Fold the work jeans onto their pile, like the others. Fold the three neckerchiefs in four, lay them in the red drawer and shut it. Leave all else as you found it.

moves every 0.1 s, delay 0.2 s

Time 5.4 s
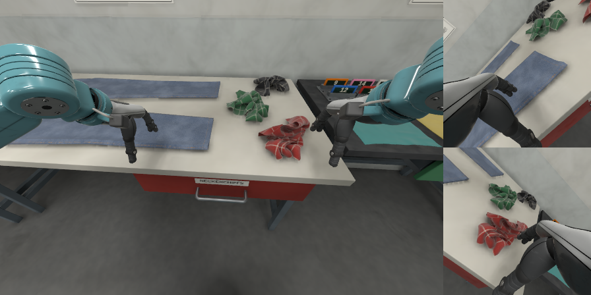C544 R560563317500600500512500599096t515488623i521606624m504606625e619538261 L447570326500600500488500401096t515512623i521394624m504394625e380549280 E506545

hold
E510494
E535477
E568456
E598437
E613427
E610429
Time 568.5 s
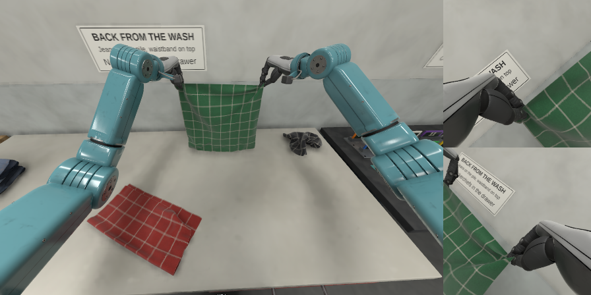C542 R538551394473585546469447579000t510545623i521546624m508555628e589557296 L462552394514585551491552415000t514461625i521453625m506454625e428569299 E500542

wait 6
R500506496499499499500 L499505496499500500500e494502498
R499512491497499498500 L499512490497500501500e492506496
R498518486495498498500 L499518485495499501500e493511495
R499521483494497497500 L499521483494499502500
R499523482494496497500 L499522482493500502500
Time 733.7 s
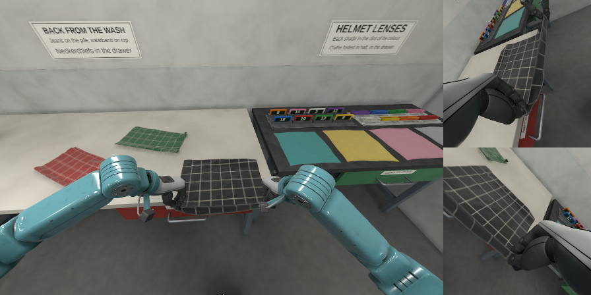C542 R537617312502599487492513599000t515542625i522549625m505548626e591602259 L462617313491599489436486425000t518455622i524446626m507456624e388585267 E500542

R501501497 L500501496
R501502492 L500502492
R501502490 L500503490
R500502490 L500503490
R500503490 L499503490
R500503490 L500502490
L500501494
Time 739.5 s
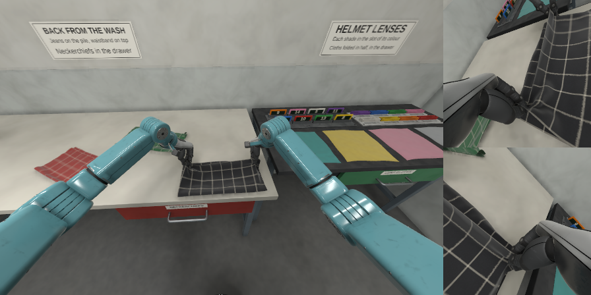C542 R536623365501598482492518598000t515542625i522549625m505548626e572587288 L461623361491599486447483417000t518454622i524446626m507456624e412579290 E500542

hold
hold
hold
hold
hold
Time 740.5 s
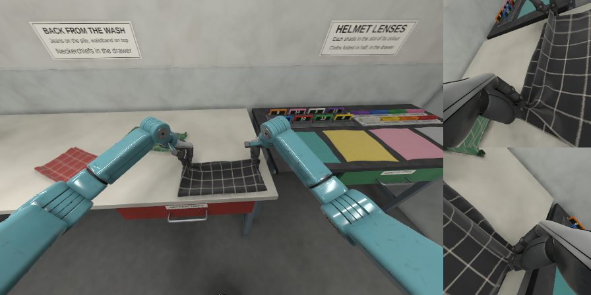C542 R536623365501598482492518598000t515542625i522549625m505548626e572587288 L461623361491599486447483417000t518453622i524445626m507456624e412580290 E500542

hold
hold
hold
hold
hold
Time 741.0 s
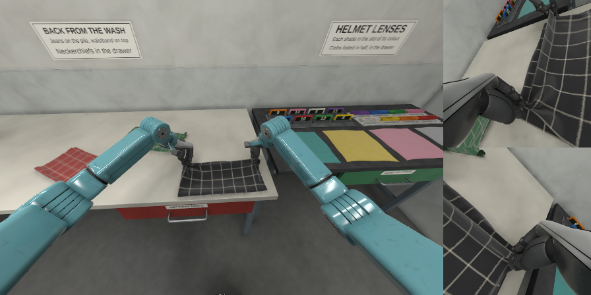C542 R536623365501598482492518598000t515542625i522549625m505548626e572587288 L461623361491599486447483417000t519454622i524445626m506457623e412579290 E500542

hold
hold
hold
hold
hold
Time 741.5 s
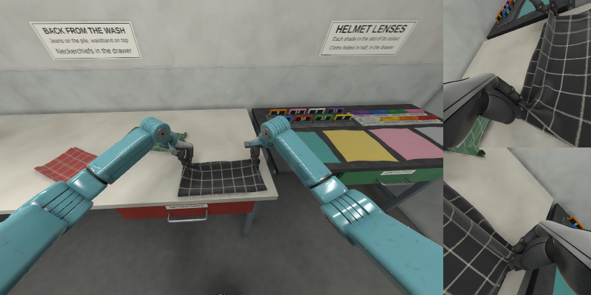C542 R535623365501598482492518598000t515542625i522549625m505548626e572587288 L461623361491599486447483417000t518453622i524445626m506457623e412579290 E500542

hold
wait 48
R500502504 L499502504500499500500
R500504508 L499505508
R500507512499500499500 L499507511499498501500
R500509513 L498509512498498501500
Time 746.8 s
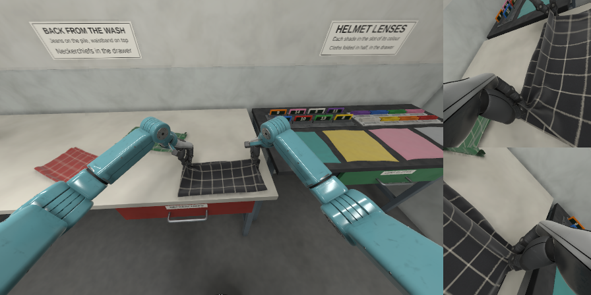C542 R536623366501598482492518598000t515542625i522549625m505548626e571586288 L461623362491599486447483417000t518454622i524444626m506457623e412579290 E500542

R500510513 L498511513499497501500
R500512511499500500500 L498512513499497501500
R500511510 L499512511499497501500
R500511508 L499511509
R500509506500500499500 L499509506500498501500
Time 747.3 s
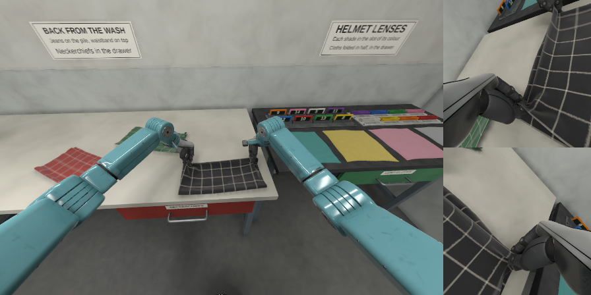C542 R535628372502598481492520598000t515542625i522549625m505548626e566583291 L460628368491598483451480415000t518454622i524444626m506457623e418578293 E500542

R500507503499500499500 L499507504
R500504502
R501502501 L499502501
hold
hold
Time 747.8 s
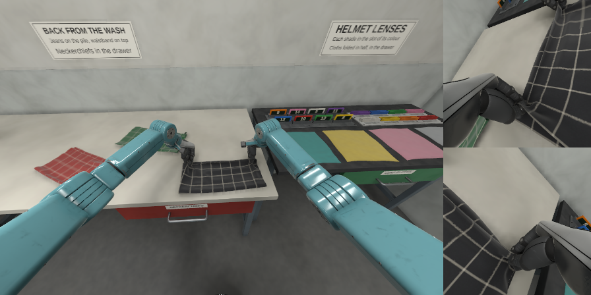C542 R535632374502598479493521597000t515542625i522549625m505548626e563580293 L460632371490598482453479414000t518454622i524444626m506457623e423577295 E500542

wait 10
L499500501
R501500501t503525488i497483492m500491494 Lt500483492i496518492m498502498
R501500502t502510495i498495497m499500497 L498500502t498498499i497506497m498491501
R500500502t500502499i500501500m498502499 L497501502t497506502i497502499m499489502
R500500502t499495500i500508500m498508499 L497501502t497515502i496496499m500487502
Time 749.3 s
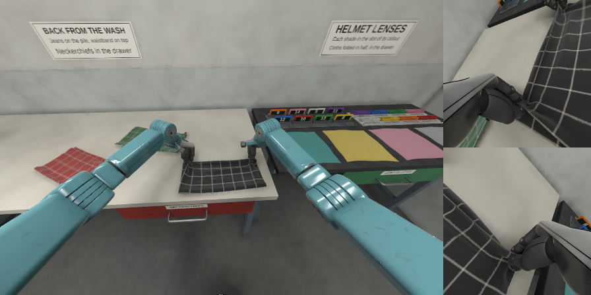C542 R535632375502598479493521598000t515541625i522549625m507549626e563580293 L460632371490598482453479414000t519454622i525444626m505456623e423577295 E500542

R500500502t499487500i499515500m499514500 Lt498523502i497490498m500480502
Rt500481500i498517498m499517499 L499500501t498522501i497487499m500480501
Rt500487500i499512499m499512500 Lt500509500i499492500m500489501
Rt500495500i500504500m500505501 Lt500501500m500498500
Li501501500
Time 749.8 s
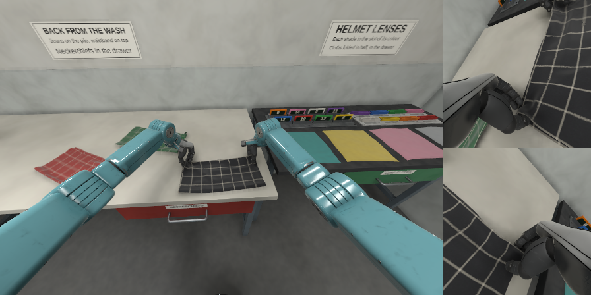C542 R535632375502598479493521598027t515525624i520568624m504567624e562579294 L459632372490598482453479414031t515477624i520431625m504430625e423577295 E500542

Lt500498500
R500500500t500501500i500499500
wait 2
R500496501 L499496500t500499500i500499500
R500491502t500499500m500501500 L498491501t500501500i500500501
R500486502 L496486502t500501500
R500484502501500500500i500501500 L496484501500499500500i500499500m500499500
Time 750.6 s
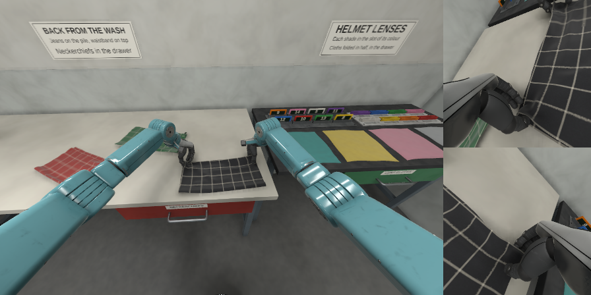C542 R535631376502598479493521598027t515526624i521568625m504568626e562579294 L459631372490598482453479414027t515474624i521432625m504432625e423576295 E500542

R500483501503500501500 L496483501503499498500t500501500
R500483500506500501500t500499500i500502500m500501500 L496483500505498497500t500501500
R501483498508500501500 L496483498507498496500
R501483498509500501500t500499500m500501500 L497483498508498496500t500501500i500499500m500499500
R502484498508500501500 L497485498507498496500
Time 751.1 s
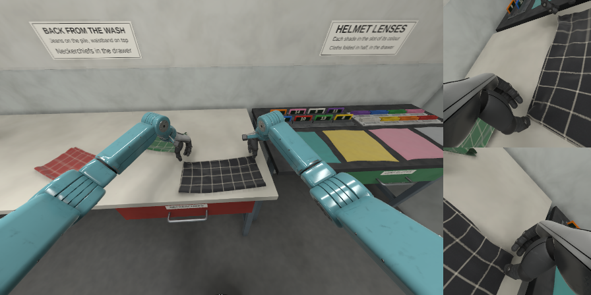C542 R535623376501599485492515599029t515525624i521569625m504569626e565579294 L457623373493599487455485412029t515475624i521431625m504431625e418575294 E500542

R502486498507500501500t500499500i500501500m500501500e514506494 L498486499506498497500t500501500e484501493
R502489499506500501500 L499489499505498497500
R501492499505500501500 L499491499504499498500
R500495499 L499495499
L500498499501500499500
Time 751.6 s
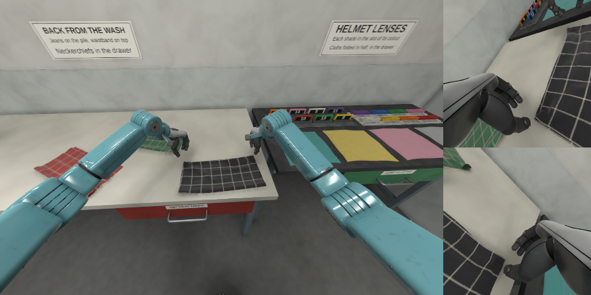C542 R536615376500600499492501600031t515524624i521570625m504570626e572583290 L456615372500600498457498410031t515476624i521430625m504430625e410577290 E500542

hold
hold
hold
L500501491501498500500
L501501480503496500500m500499500
L500501469504494499500
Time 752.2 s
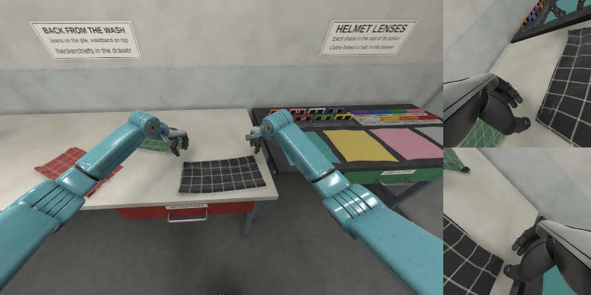C542 R536614376499600500492500600032t515524624i521571625m504570626e572584290 L456614372501600500457500410031t515476624i521430625m504430625e409577289 E500542

L501501463505493498500
L502503461505493498500
L503503462505492499500t500501500i500499500
L503504462504492499500
L504504462505493498500
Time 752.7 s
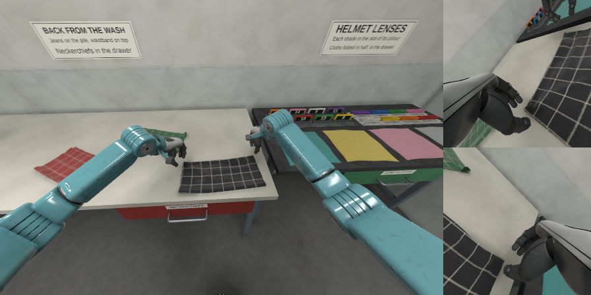C542 R536614376499600500492500600032t515524624i521571625m504570626e572584290 L457615357502600508467508406032t515476624i521430625m504429625e399585278 E500542

L504505462505493498500
L505505462505493499500
L506507461506493500500
L507509459507493500500
L508512456507493500500e501516469
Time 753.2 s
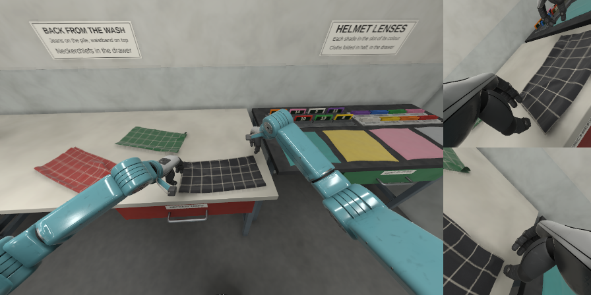C542 R536614376499600500492500600032t515524624i521571625m504570626e572584290 L459617335503598519482520404033t515477624i521429625m504429625e393593261 E500542

L510513455508493499500e503516468
L510515457508493499500e507517466
L509517461508492500500e510517465
L508519469508492500500
L506520476508493500500
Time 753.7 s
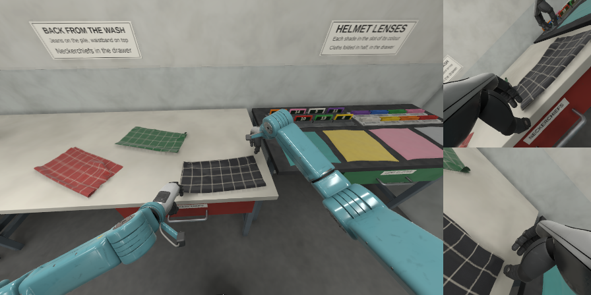C542 R536614376499600500492500600032t515524624i521571625m504570626e572584290 L462623315502595532493532405033t515477624i521429625m504429625e394600247 E500542

L503522487507495500500
L502525496505497500500
L501529503504499500500
L500533506504500500500
L499534510504500500500e504502501
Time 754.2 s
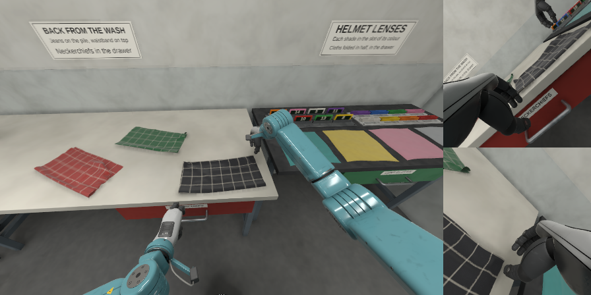C542 R536614376499600500492500600032t515524624i521571625m504570626e572584290 L465635306498590544504544410033t515477624i521429625m504429625e399606233 E500542

L499533513503500500500e505503505
L499527514502500500500e506503506
L499521511
L500511507501500500500
hold
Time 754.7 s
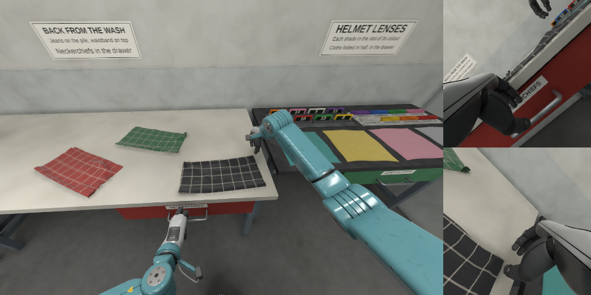C542 R536614376499600500492500600032t515524624i521571625m504570626e572584289 L465651311498587549504549413033t515477624i521429625m504429625e402608235 E500542

hold
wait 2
L499501500
L499503501
L500504502
L500505503
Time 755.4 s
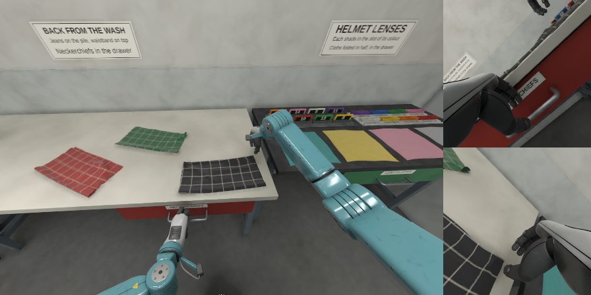C542 R536614376499600500492500600032t515524624i521571625m504570626e572584290 L464653313498587550504550413033t515477624i521429625m504429625e402608235 E500542

L500505503
L500505503
L500505503500501500500
L500505503
L500505502
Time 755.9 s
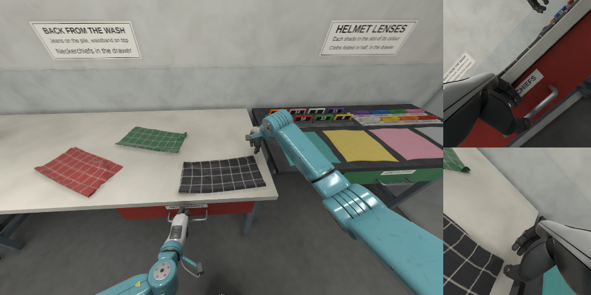C542 R536614376499600500492500600032t515524624i521571625m504570626e572584290 L464656314498587550504550413033t515477624i521429625m504429625e403608235 E500542

L500506502
L500506503
L500505503
L499505503
L499505503
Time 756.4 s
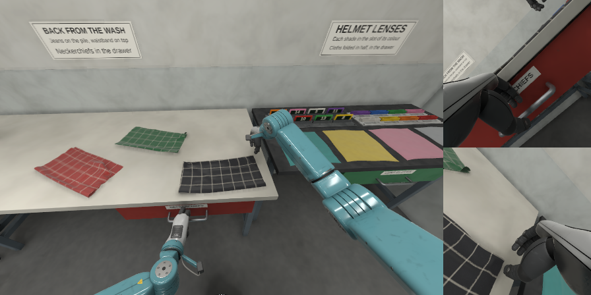C542 R536614376499600500492500600032t515524624i521571625m504570626e572584290 L465659316498587550503550413033t515477624i521429625m504429625e404609236 E500542

L500505503
L500505502
L500505502t501500500i500501500
L500505503
L500505503
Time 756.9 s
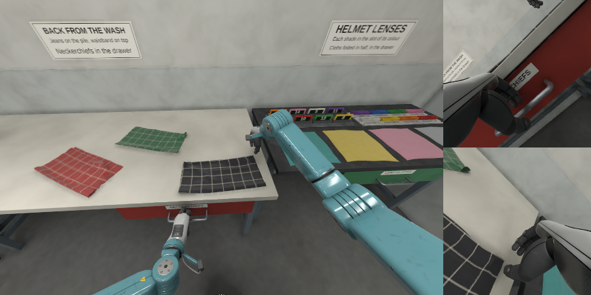C542 R536614376499600500492500600032t515524624i521571625m504570626e572584290 L464661317498587550503550413033t515477624i521429625m504429625e405609237 E500542

hold
hold
hold
Lt500497500i500503500m500503500
Lt500496500i500505500m500504500
Lt500496500m500504500
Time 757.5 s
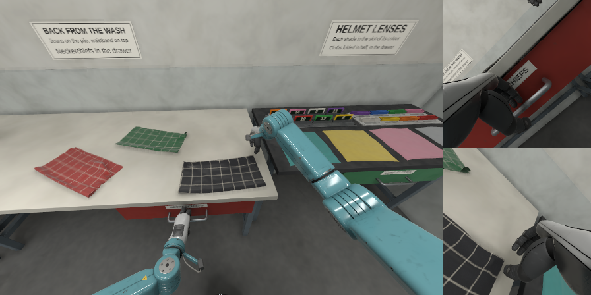C542 R536614376499600500492500600032t515524624i521571625m504570626e572584290 L464663318498587550503550413032t515477624i521430625m504429625e406610237 E500542

Lt500496500i500505500m500504500
Lt500496500i500505500m500504500
Li500505500m500504500
Lt499496500i500505500m500504500
Li500505500m500504500
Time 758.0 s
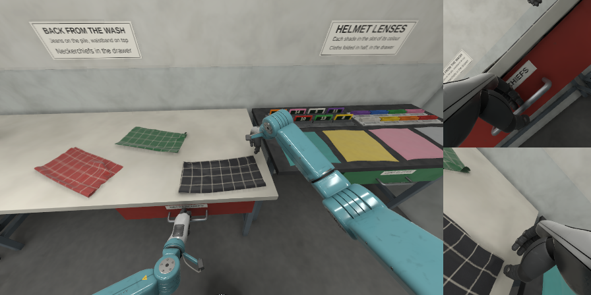C542 R536614376499600500492500600032t515524624i521571625m504570626e572584290 L464663318498587550503550413018t516471624i521438625m505436625e406610237 E500542

Lt500496500i500500499m500504500
Lt500496500i500499499m500505500
Lt500496500m499500500
Lt500496500
Lt500496500i500499500m500499499
